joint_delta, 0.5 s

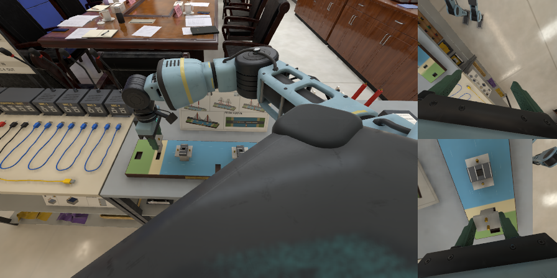R joints 102 25 -97 82 87 -80 7, 536 -124 922, -1 1 -100, -77 64 1, 49. L joints 126 65 -79 121 -68 109 -119, 358 304 1181, 0 0 -100, 0 100 0, 110. Torso joints 476. Base. Head -38 51. Camera 126 -46 1391, 50 -39 -78, -61 -79 0

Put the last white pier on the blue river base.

R479461483454489530496490 L500501500500500500500500 B500500500
